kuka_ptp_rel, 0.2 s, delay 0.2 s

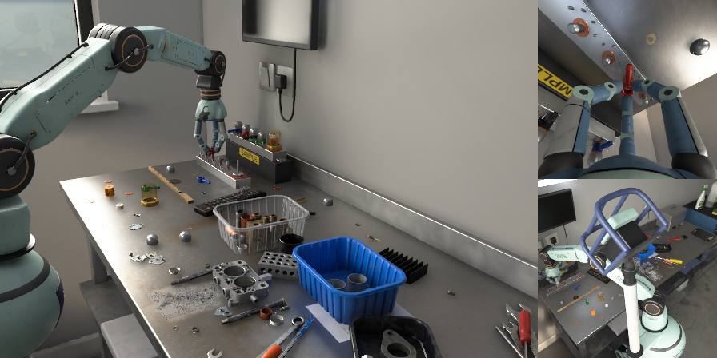R joints -28 46 53 -5 72 -82, 566 299 69, 1 0 -100, -35 94 0, 16, tips 0 -16 146, 14 7 146, -14 8 146. Torso joints 237. Base. Camera -55 -1033 488, 49 80 -34, 85 -52 1

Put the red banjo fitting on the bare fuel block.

PTP_REL {A1 0.01, A2 0.33, A3 0.07, A4 -0.01, A5 -0.37, A6 0.03}
GRIP(0.0)
SET_index({index_x -1.4, index_y 0.6, index_z -0.3})
